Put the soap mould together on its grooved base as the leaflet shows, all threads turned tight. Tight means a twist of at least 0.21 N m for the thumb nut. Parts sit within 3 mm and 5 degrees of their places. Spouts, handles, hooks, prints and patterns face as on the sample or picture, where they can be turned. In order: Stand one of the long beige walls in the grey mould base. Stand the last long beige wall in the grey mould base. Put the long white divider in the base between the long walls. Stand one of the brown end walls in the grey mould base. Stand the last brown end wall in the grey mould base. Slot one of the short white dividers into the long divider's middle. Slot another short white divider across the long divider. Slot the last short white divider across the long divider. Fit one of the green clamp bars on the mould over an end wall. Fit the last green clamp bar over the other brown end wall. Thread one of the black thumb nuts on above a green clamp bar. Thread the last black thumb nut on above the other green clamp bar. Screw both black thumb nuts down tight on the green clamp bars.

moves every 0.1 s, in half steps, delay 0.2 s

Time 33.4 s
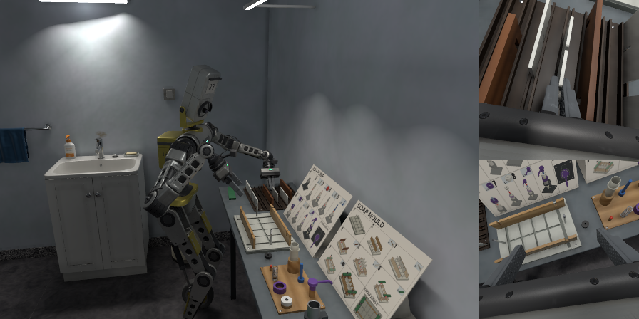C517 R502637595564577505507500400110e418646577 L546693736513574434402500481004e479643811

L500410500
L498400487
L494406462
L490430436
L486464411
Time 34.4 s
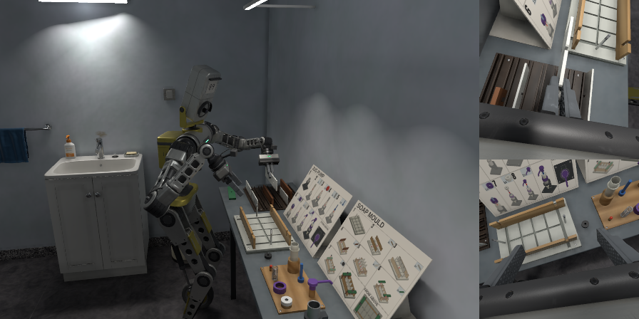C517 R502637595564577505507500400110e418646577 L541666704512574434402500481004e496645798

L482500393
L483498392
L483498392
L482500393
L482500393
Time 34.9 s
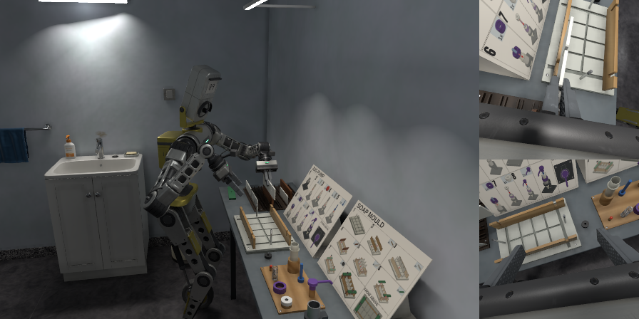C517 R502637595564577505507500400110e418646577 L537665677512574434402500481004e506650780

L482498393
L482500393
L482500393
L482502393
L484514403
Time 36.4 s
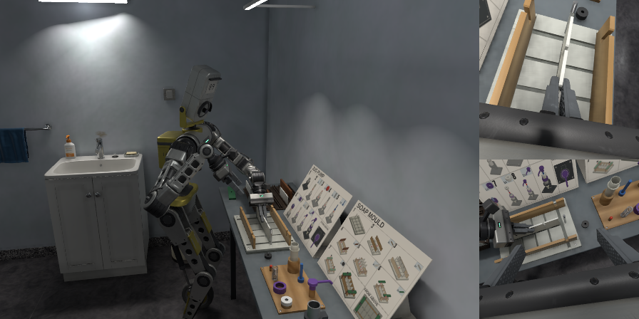C517 R502637595564577505507500400110e418646577 L528689625513574434402500481004e506656732

L500500500
hold
L499502498
L501506497
L501512497499500498500
L500516500
L500512500
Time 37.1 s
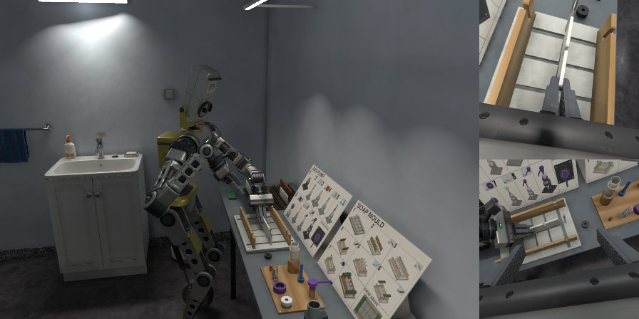C517 R502637595564577505507500400110e418646577 L528690625513574434402500481004e505656732

L500506500
L500502500500500500500
hold
hold
L500502500500500500526
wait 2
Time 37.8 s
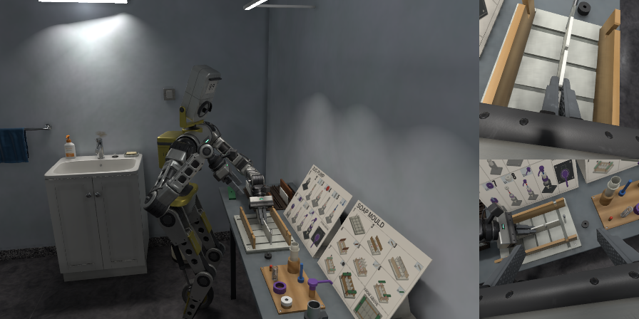C517 R502637595564577505507500400110e418646577 L528692625513574434402500481004e505657732

L500500500
L500488500
L500466500
L505440509e513486504
L510424524
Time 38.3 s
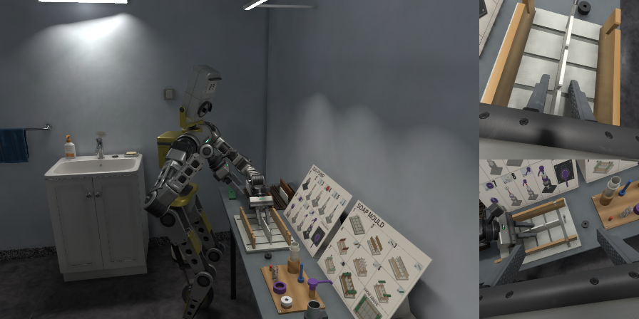C517 R502637595564577505507500400110e418646577 L528691625513574434402500481030e506656732

L519432551
L531462579
L538488597
L538498602
L538502602
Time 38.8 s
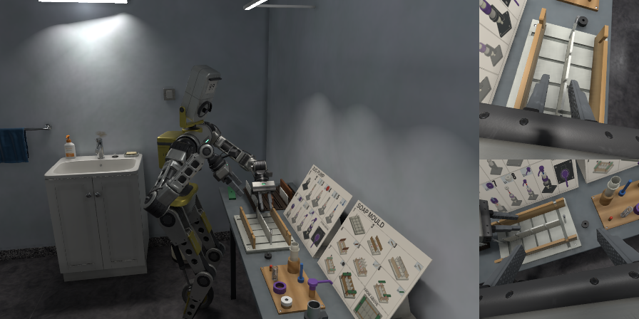C517 R502637595564577505507500400110e418646577 L532676636513574434402501481030e510653741

L540502601
L540500601
L540500601
L540502601
L538502602
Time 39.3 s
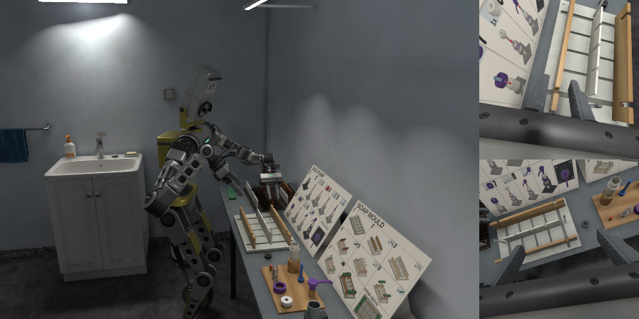C517 R502637595564577505507500400110e419646577 L543676664513574434402501481030e510652766

L539502604
L541500603
L540500601
L540502601
L540502601
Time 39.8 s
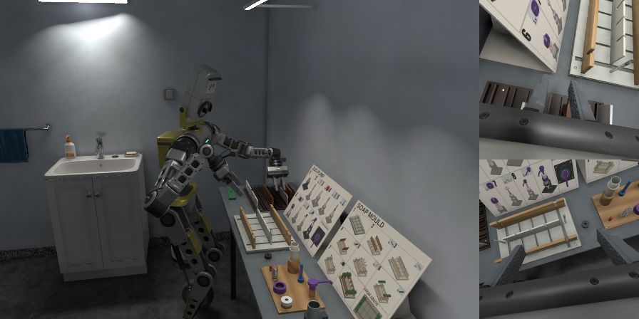C517 R502637595564577505507500400110e418646577 L555676695513574434402501481030e503647789

L538500602
L537504600
L538512597
L532524576
L517534543
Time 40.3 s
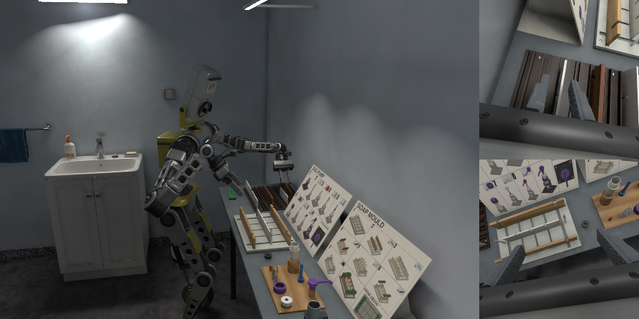C517 R502637595564577505507500400110e418646577 L564676720513574434402500481030e498643798

L506528517
L502514504
hold
hold
hold
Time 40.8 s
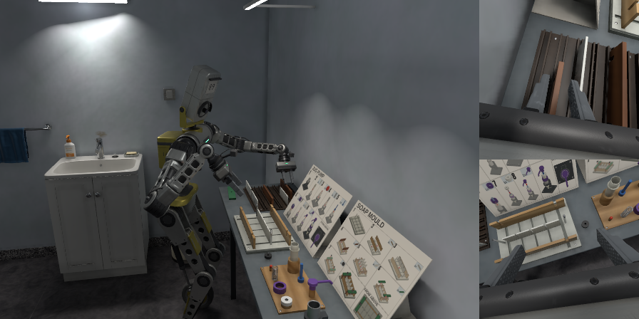C517 R502637595564577505507500400110e418646577 L569682731513574434402500481030e497643799

L500512500
L499528498
L499542498
L499544498
L499536498
L500526500501500502500
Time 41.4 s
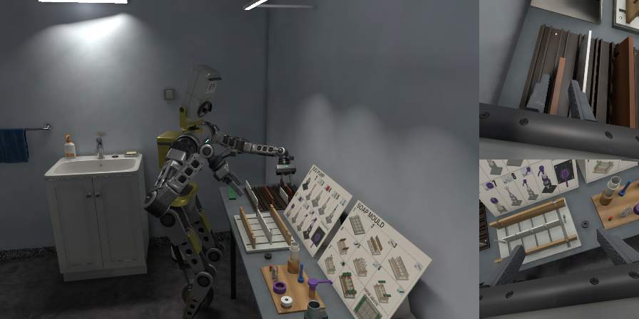C517 R502637595564577505507500400110e418646577 L569688731513574434402500481030e496645798

L500512500
hold
L500500500
hold
L500500500500500500470
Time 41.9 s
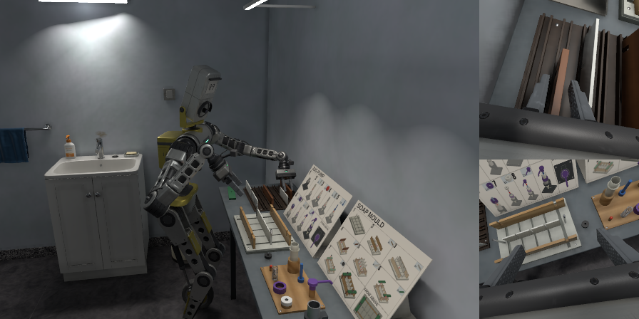C517 R502637595564577505507500400110e418646577 L569694731512574434402500481030e496647797

hold
hold
L500500500
L500496500
L500478500
L500452500
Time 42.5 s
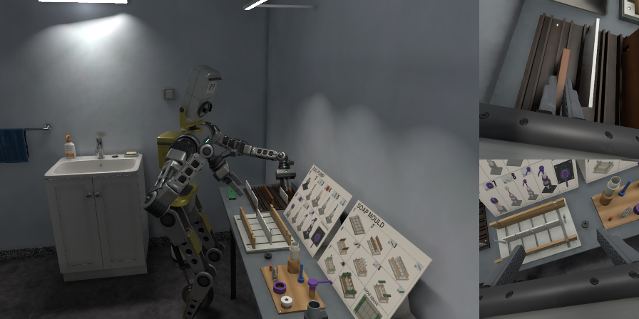C517 R502637595564577505507500400110e419646577 L569694731512574434402500481009e496647797

L500422500
L498404496500498500500
L492406479500488500500
L486422462500478500500e497484513
L481454449500470500500
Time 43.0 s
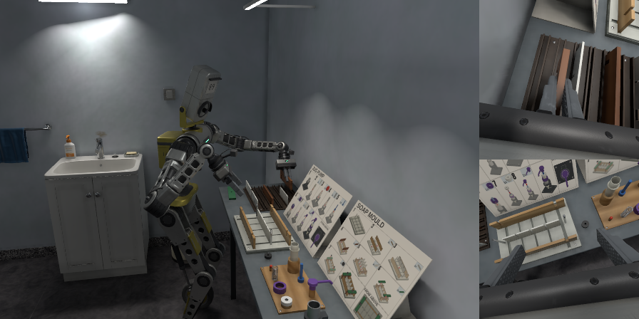C517 R502637595564577505507500400110e419646577 L568676730514574435402500479009e497642799

L477484442500464500500
L474500439500462500500
L474500439498462501500
L474500439498462501500
L475500441500462500500
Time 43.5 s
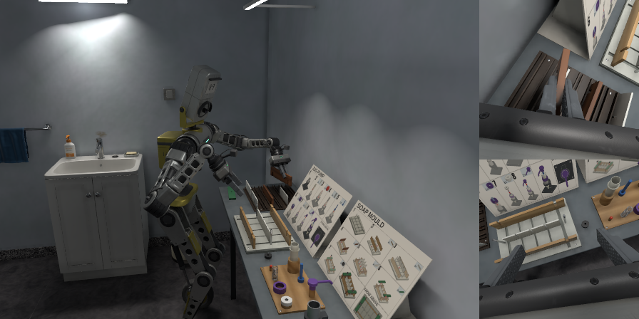C517 R502637595564577505507500400110e419646577 L562668715533575442413501450009e497641801

L475500441500462500500
L475500441500462500500
L474500444500460500500
L474498444500460500500
L474498444500462500500
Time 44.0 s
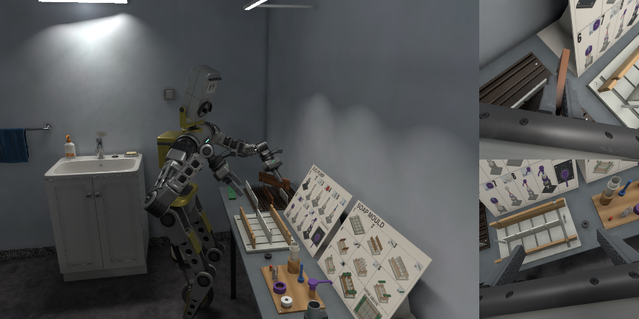C517 R502637595564577505507500400110e419646577 L555668699552574457436500423009e502648789

L473500442500462500500e527514408
L473500442500462500500e533494410
L471500443500462500500e535478410
L470500446499462503500e532470408
L469500444499462503500e526466404
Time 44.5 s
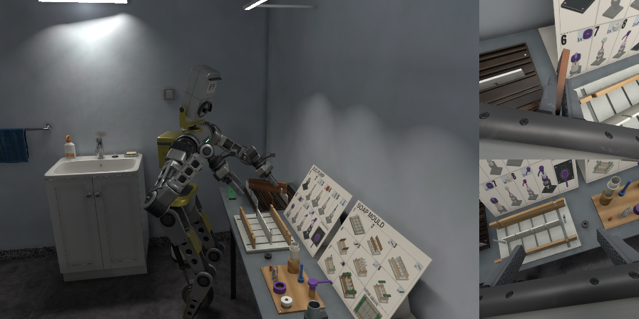C517 R502637595564577505507500400110e418646577 L547668682565574481471500404009e512651760

L471500443500462500500e517464402
L469500444500464500500e508464400
L468504446500464500500e499466404
L470510450500466500500e492468412
L479528463498476501500e493474441
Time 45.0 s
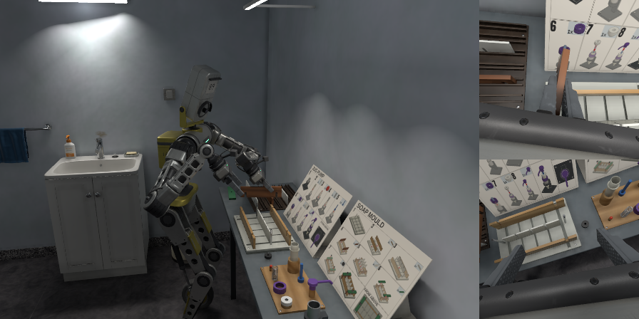C517 R502637595564577505507500400110e418646577 L538668666567574505506500400009e515642733

L490544480498488501500e498482474
L496540493e502488490
L497524499e503492496
L499510498499500503500e502496499
L500504500
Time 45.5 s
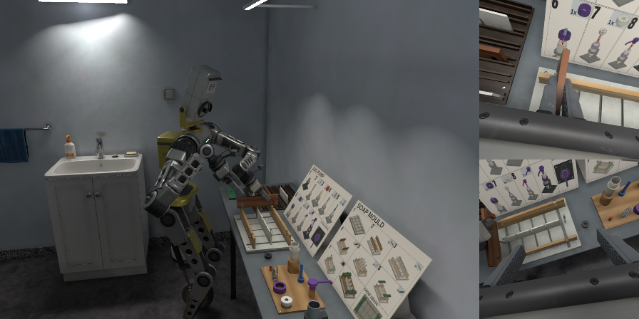C517 R502637595564577505507500400110e419646577 L535676661566574512518500402009e515637725

L500500500500500500500
hold
hold
L499504498
L499512498e501494497
L500520500e502492499
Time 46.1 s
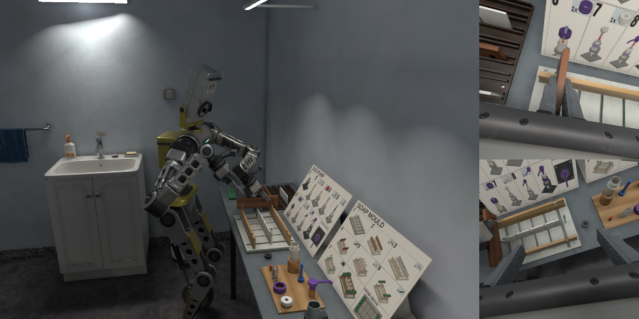C517 R502637595564577505507500400110e419646577 L535677661566574512518500402009e514637725

L500524500e502494499
L500534500e501496497
L500540500e502492495
L500542500e501492493
L500540500e498496492
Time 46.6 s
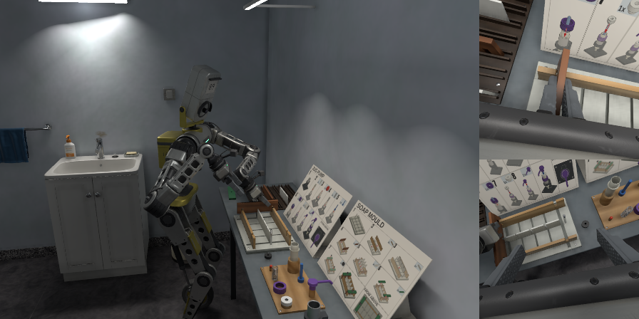C517 R502637595564577505507500400110e418646577 L535684661566574513519500402009e515636724

L500532500e498494492
L500522500e499494494
Le500496496
hold
hold
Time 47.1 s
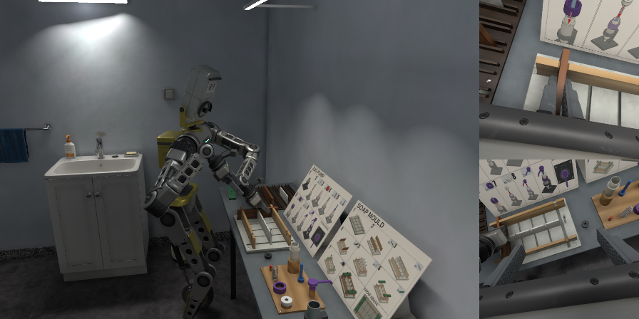C517 R502636595564577505507500400110e418646578 L536692661566574513519500402009e515634722

R500500500500500500460 L500504500500500500521
R500500500500500500460
R500500500500500500460
R500500500500500500460
R500500500500500500462
